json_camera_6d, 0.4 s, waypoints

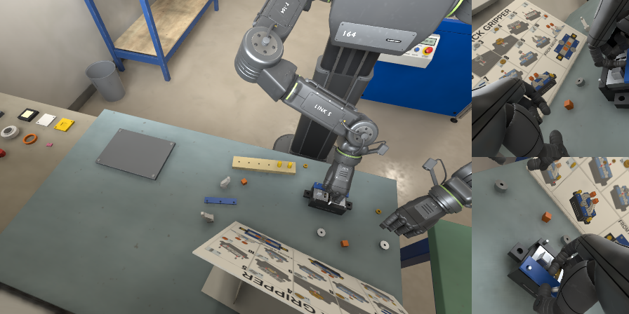R 280 98 690, 4 44 90, -30 86 -41, 7, tips 16 25 91, 16 51 92, 5 38 52, -8 36 47, -18 35 42. L 376 165 600, -20 59 79, 87 -26 42, 13, tips 14 -21 91, 14 -58 91, 5 -37 63, -8 -34 55, -18 -33 50. Base. Camera 677, -1 -54 -84
{"right": {"position": [0.280, 0.098, 0.690], "rotation": [0.952, 0.257, -0.164, -0.303, 0.862, -0.408], "gripper": 0.007, "thumb": [0.016, 0.025, 0.091], "index": [0.016, 0.051, 0.092], "middle": [0.005, 0.038, 0.052], "ring": [-0.008, 0.036, 0.047], "little": [-0.018, 0.035, 0.042]}, "left": {"position": [0.376, 0.165, 0.600], "rotation": [-0.445, -0.769, 0.459, 0.873, -0.258, 0.415], "gripper": 0.013, "thumb": [0.014, -0.021, 0.091], "index": [0.014, -0.058, 0.091], "middle": [0.005, -0.037, 0.063], "ring": [-0.008, -0.034, 0.055], "little": [-0.018, -0.033, 0.050]}, "base": [0.000, 0.000, 0.000]}

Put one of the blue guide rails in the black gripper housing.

{"right": {"position": [0.280, 0.098, 0.690], "rotation": [0.952, 0.256, -0.165, -0.302, 0.862, -0.407], "gripper": 0.006, "thumb": [0.016, 0.024, 0.091], "index": [0.016, 0.051, 0.092], "middle": [0.005, 0.037, 0.053], "ring": [-0.008, 0.037, 0.046], "little": [-0.018, 0.035, 0.042]}, "left": {"position": [0.376, 0.165, 0.600], "rotation": [-0.445, -0.769, 0.459, 0.873, -0.258, 0.415], "gripper": 0.013, "thumb": [0.014, -0.021, 0.090], "index": [0.014, -0.057, 0.091], "middle": [0.005, -0.037, 0.063], "ring": [-0.008, -0.034, 0.055], "little": [-0.018, -0.033, 0.049]}, "base": [0.000, 0.000, 0.000]}
